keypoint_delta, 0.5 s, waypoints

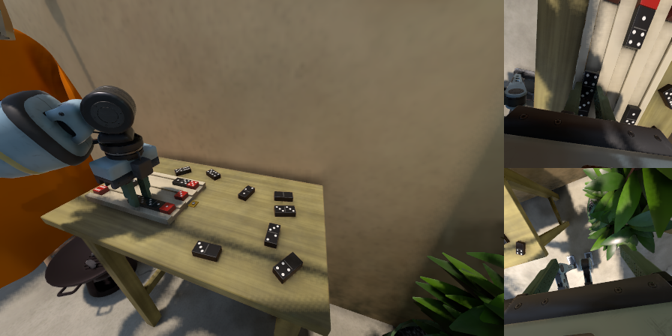R 290 123 65, 0 100 0, 92 0 -38, 110. L -271 265 318, -11 99 4, 31 0 95, 23. Base. Camera 298, 0 50 87, 100 0 0

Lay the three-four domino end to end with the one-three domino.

R501500500 L500500500505500514495500486 B500500500
